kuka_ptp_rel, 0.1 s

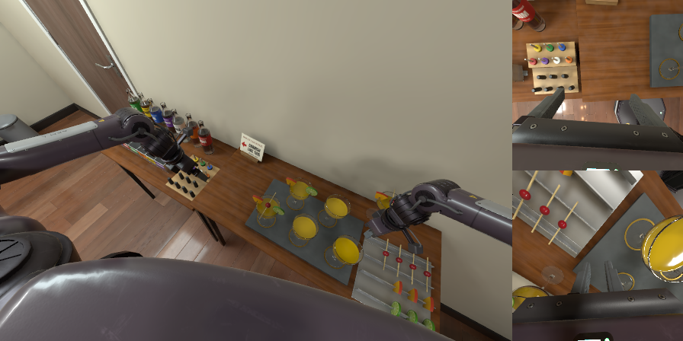R joints 73 63 -106 95 -60 -10 91, 422 -340 140, 0 0 -100, -49 87 0, 24. L joints 63 77 -79 106 -59 -10 89, 473 342 243, 27 -13 -96, -43 -90 0, 110. Torso joints 938. Base. Camera 126 17 818, 56 14 -81, 23 -97 0

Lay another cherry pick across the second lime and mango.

R: PTP_REL {A1 -2.05, A2 1.42, A3 0.47, A4 -1.31, A5 1.81, A6 0.31, A7 4.05}
